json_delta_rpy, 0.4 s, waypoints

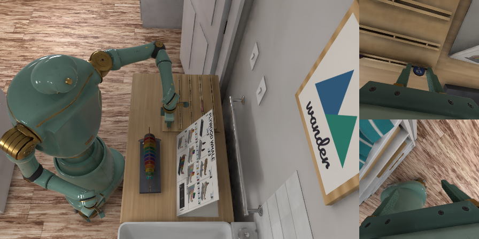R 320 -221 610, 0 0 -100, 0 -100 0, 110. L 419 321 837, 0 0 -100, 53 -85 0, 39. Base. Camera 842 -410 2200, -24 48 -85, 85 52 5

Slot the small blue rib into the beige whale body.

{"left": {"position": {"x": 0.1, "y": 0.3, "z": -1.6}, "rotation": {"roll": -0.1, "pitch": -0.2, "yaw": 0.0}, "grip": 0.30}, "base": {"forward": 0.1, "left": 0.2, "turn_left": 0.0}}
